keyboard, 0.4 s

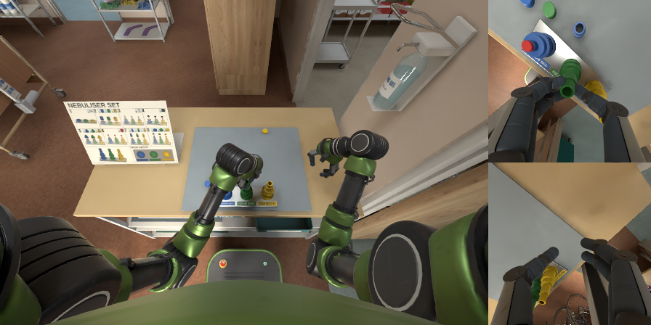R 288 660 355, 0 100 0, 70 1 -72, 33, tips 0 -25 146, 12 25 147, -12 25 147. L 13 687 305, -7 100 -3, 81 7 59, 9, tips 0 13 144, 12 -14 146, -12 -12 146. Base. Head 0 60. Camera 1652, 0 87 50, 100 0 0

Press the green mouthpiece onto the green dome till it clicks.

R> x1 L> f7 x9 thumb 0 -8 -5 index 0 6 -4 middle 0 6 -4
